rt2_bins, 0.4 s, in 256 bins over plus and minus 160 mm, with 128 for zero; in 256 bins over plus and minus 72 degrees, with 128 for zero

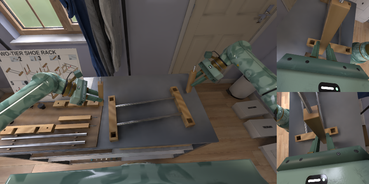R 493 -311 154, -7 60 -80, 99 12 1, 21. L 435 171 138, 10 -72 -68, -99 -14 0, 21. Base. Camera 121 -4 595, 59 -3 -81, -5 -100 0

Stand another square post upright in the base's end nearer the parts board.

0 159 155 109 148 130 129 255 163 109 107 107 125 127 255 128 128 128
